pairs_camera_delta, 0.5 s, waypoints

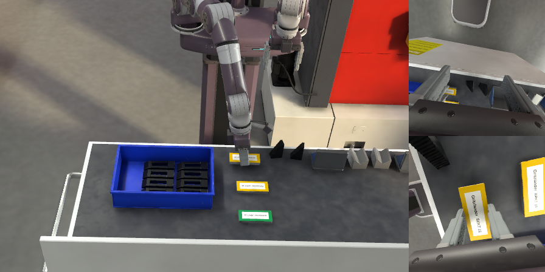R 131 69 1775, 13 74 66, -1 67 -74, 39. L 256 -237 1802, -4 74 67, 100 3 3, 94. Camera 2198, 4 -74 -67

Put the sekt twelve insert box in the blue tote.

R: position x=-32 y=-75 z=-85 rotation rx=-0.1 ry=+8.1 rz=+7.5 grip=-5 | L: position x=+0 y=-1 z=+0 rotation rx=-0.1 ry=+0.0 rz=+0.0
